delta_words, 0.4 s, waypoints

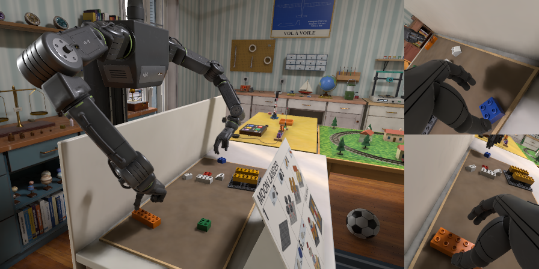R -155 409 681, -28 94 20, 58 0 81, 56, tips 13 5 104, 20 74 105, 6 73 105, -8 34 55, -18 33 49. L 110 409 1184, 0 100 0, 69 0 73, 56, tips 12 -5 104, 20 -73 105, 6 -73 105, -9 -33 56, -18 -33 50. Base. Camera 481, 1 27 96, 100 -3 0

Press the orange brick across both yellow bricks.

R left 1 down 20 away 1 tipaway 0 close 12t500506500i500495500m500495500r500500500l500500500 L right 0 tipaway 0 open 1t500500500i500500500m500500500r500500500l500500500 B500500500
